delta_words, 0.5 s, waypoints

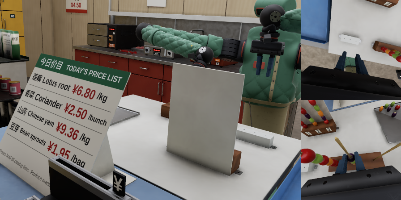R 195 319 1308, -39 71 -59, -83 0 56, 23. L 447 187 1101, 0 100 0, -78 0 63, 28. Base. Camera 476, 1 28 96, 100 -5 0

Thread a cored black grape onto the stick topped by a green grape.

R down 19 open 18 L right 0 B500500500
